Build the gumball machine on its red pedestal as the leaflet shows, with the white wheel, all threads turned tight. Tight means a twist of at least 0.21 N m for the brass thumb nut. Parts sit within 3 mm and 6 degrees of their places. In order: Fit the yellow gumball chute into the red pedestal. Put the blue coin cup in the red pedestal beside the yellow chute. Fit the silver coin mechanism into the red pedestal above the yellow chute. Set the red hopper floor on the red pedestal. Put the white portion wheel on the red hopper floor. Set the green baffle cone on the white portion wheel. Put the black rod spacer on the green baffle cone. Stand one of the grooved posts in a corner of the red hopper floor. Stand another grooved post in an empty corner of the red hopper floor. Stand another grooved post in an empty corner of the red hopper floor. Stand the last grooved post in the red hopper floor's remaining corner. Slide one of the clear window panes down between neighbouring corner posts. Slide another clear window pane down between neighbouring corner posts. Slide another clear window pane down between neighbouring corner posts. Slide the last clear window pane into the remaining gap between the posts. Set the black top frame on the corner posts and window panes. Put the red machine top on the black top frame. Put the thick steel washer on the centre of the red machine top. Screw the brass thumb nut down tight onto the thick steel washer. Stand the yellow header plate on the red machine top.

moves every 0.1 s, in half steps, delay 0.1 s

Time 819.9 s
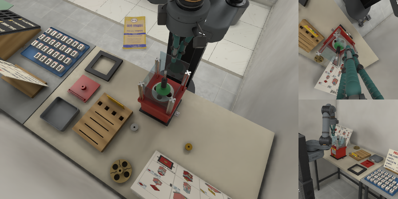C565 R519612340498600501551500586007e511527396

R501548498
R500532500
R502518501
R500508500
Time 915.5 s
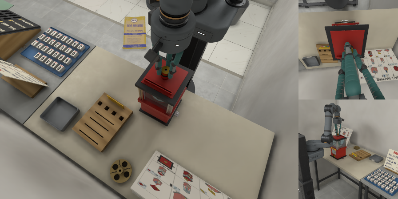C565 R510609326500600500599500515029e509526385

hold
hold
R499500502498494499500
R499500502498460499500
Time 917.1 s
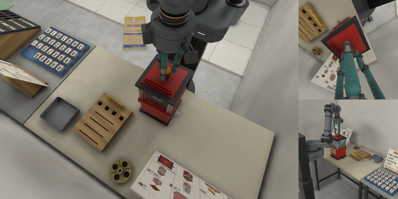C565 R510608326501600500537500593031e509525385

hold
hold
hold
hold
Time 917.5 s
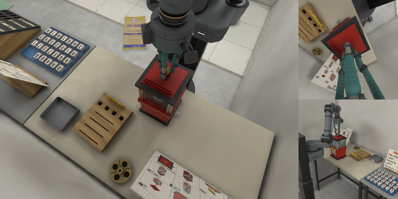C565 R510608326501600499537500593030e509525385

hold
hold
R501500498500540500500
R501500498500572500500
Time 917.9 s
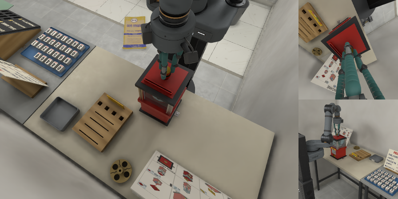C565 R510608326501600499540500592029e509525385

R501500498500554500500
hold
hold
hold
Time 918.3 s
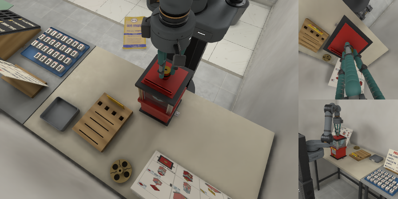C565 R510608326501600499565500576029e509525385

R501500498500504500512
hold
hold
hold
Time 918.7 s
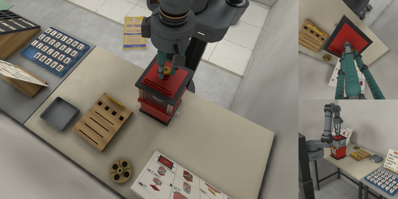C565 R510608326501600499566500575041e509525385

hold
hold
R499488502
R500468500
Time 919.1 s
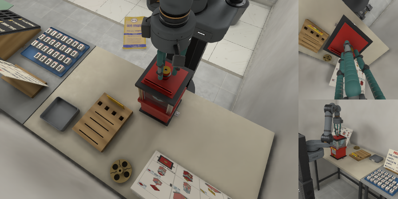C565 R510607326501600499566500575042e509525385

R485456500500500500484
R458456503
R432474504500498500500
R412504504500496500500
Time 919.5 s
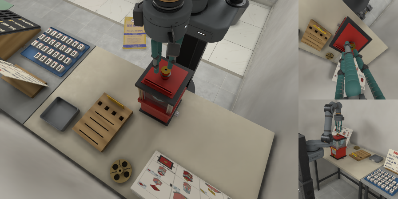C565 R502599327501600499566500575029e507525386

R405532506500496500500
R409550505500496500500e458520494
R417560506
R424568505499496502500
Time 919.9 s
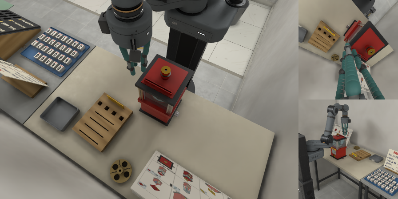C565 R482609328501600500564500577026e498528384

R431576503499496502500
R437582501499496502500
R441584502
R445588503498496501500
